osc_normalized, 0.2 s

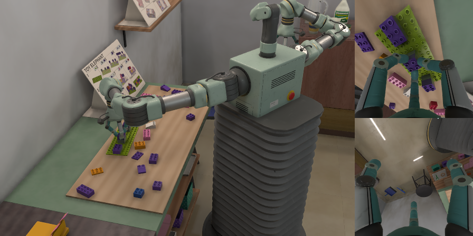R 260 -430 239, 1 0 -100, 37 93 0, 142, tips 0 -82 147, 71 41 147, -71 41 147. L 399 504 55, -5 -5 -100, 73 68 -7, 25, tips 0 16 143, 21 -9 144, -20 -9 145. Base. Camera -963 1226 1056, 68 -52 -52, -62 -78 -3

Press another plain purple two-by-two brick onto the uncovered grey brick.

[0.001, -0.003, -0.001, 0.000, 0.000, 0.000, -1.00, 0.000, 0.000, 0.000, 0.000, 0.000, 0.000, 0.000, 0.000, 0.000, 0.002, 0.002, 0.024, 0.000, 0.000, 0.000, 0.86, 0.000, 0.024, 0.018, 0.044, -0.019, 0.042, -0.048, -0.007, 0.042, 0.000, 0.000, 0.000]
